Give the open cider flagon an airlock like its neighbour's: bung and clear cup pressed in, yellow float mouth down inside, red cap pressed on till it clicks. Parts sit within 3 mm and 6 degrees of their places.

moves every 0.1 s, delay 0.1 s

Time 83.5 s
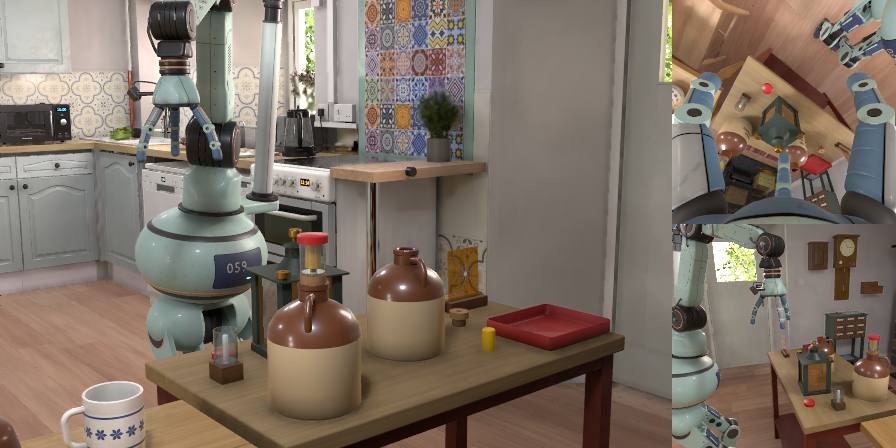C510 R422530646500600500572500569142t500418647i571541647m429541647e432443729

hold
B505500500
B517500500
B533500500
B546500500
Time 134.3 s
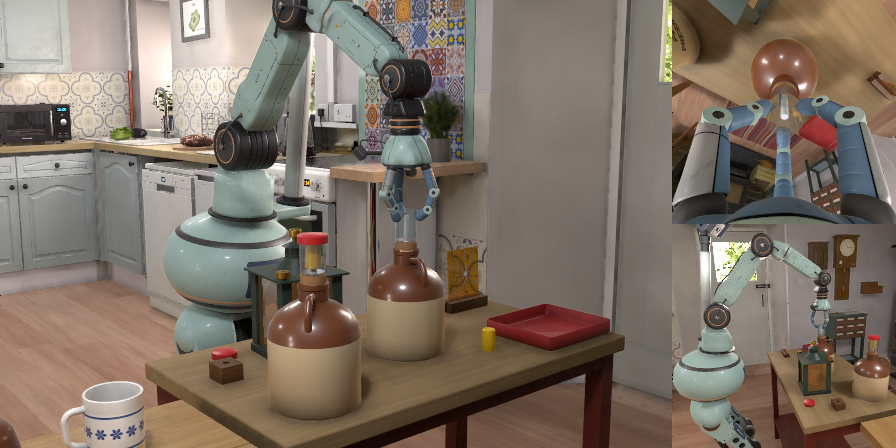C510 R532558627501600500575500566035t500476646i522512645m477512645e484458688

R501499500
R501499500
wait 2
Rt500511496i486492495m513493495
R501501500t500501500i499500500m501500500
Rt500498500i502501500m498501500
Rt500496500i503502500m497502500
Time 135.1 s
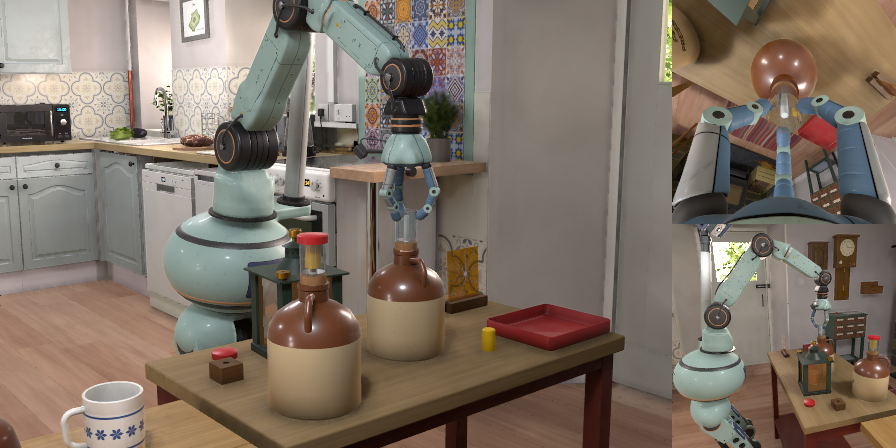C510 R532558627500600500575500566037t500474646i524513646m477513646e484457689

hold
hold
R499490501t500501500i498499500m501500500
R501481501t500501500i499500500m501500500
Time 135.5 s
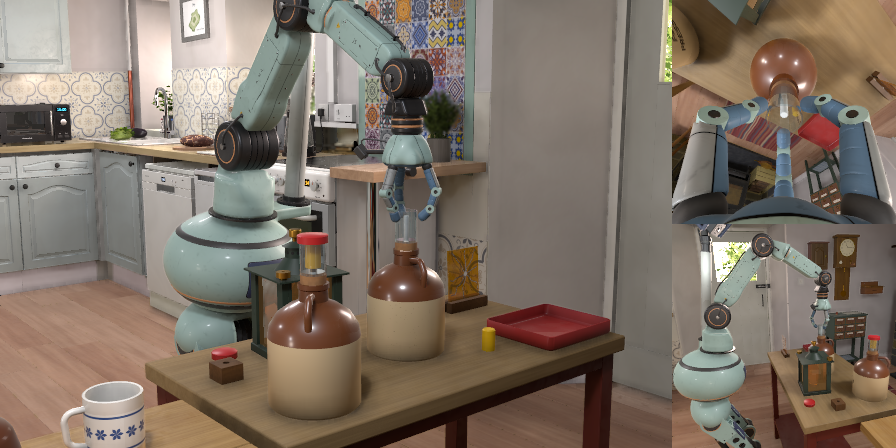C510 R532558627500600500575500566044t500470646i526514646m474514646e484458688

R512485500t500499500
R526497500t500499500i500501501m500501501
R536513499m499501501
R543525499
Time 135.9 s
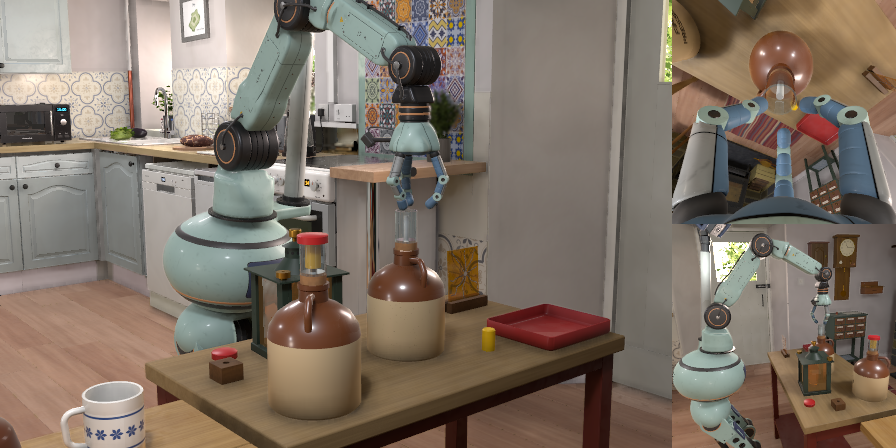C510 R538553627500600500575500566043t500470646i525514646m475514646e486458689

R546535500500503500500
R545534500500507500500
R539537501500511499500
R533541500500514499500
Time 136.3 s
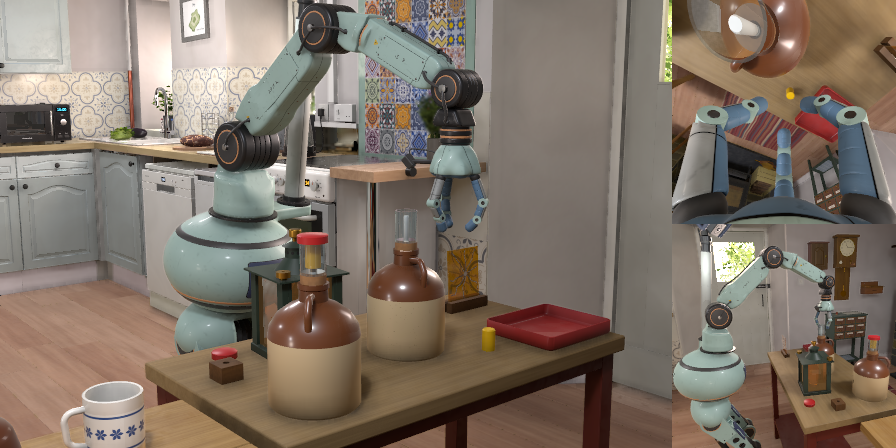C510 R557565627499600500579501562044t500470646i525515647m474515647e499471683

R527546499500515499500i501500500
R522549499499515499500
R515548500499514499500
R509545501500513499500
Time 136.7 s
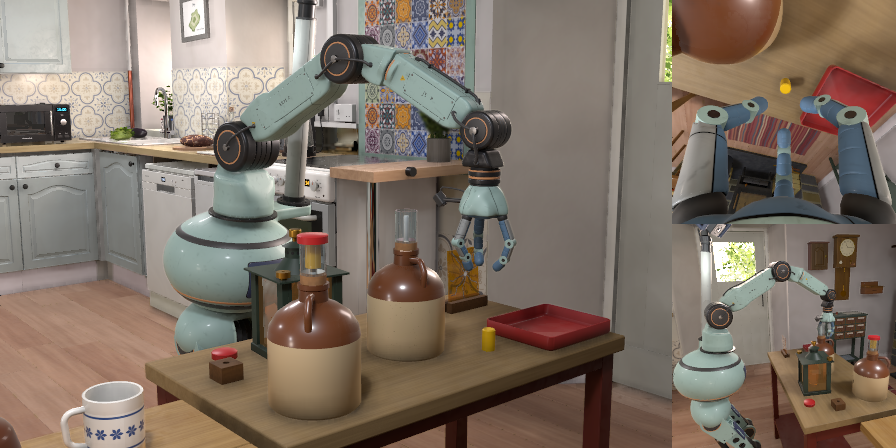C510 R569585626499600500590500543044t500470646i526515647m474515647e510487678

R504540500500510499500
R502533500499506500500
R501522500
R500514500
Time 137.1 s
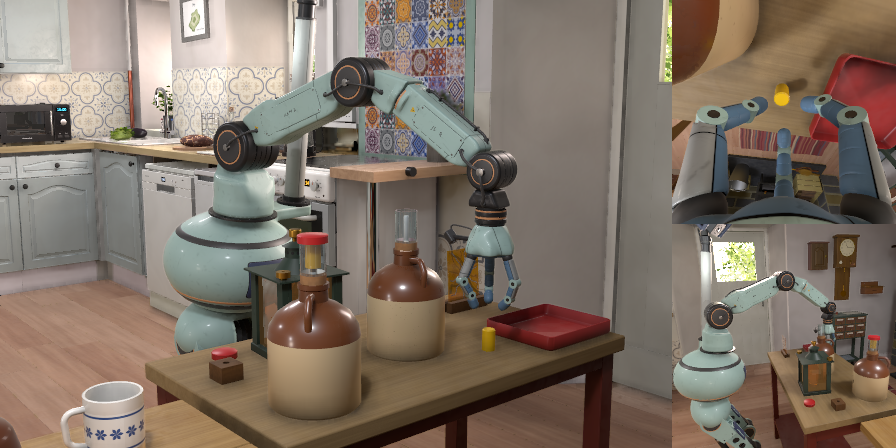C510 R572602627500600500596500529044t500470646i526515647m474515647e514497676

R499507499
hold
hold
hold
